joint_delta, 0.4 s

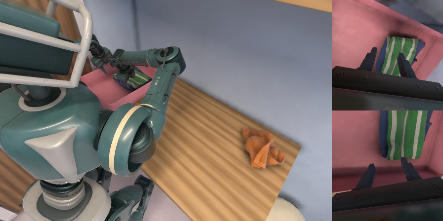R joints 102 0 -111 81 -98 62 -2, 521 83 867, 38 10 -92, 92 -6 38, 62. L joints 75 47 -72 92 -112 81 116, 572 253 874, 33 -3 -94, 90 -28 33, 50. Torso joints 315. Base. Camera -165 -384 1475, 65 23 -72, 36 -93 2

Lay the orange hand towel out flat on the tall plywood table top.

R504482493483511514354504 L513490503493506517499500 B500500500
